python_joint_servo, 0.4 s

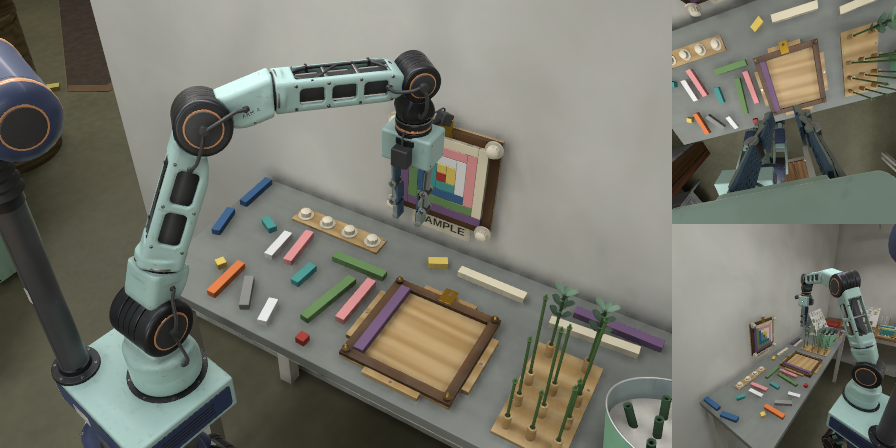R joints -3 22 -37 75 13 87 -42, 491 -196 361, 0 0 -100, 17 -99 0, 35. Torso joints 379. Base. Camera -334 -809 1205, 54 53 -65, 68 -73 -3
arm.servo_j([-0.048, 0.390, -0.645, 1.308, 0.227, 1.520, -0.741])
arm.gripper.move(0.035)
torso.move(0.379)
base.move(0.000, 0.000, 0.000)

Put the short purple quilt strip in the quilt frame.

arm.servo_j([-0.047, 0.392, -0.644, 1.306, 0.228, 1.521, -0.741])
base.move(0.015, -0.052, 0.000)
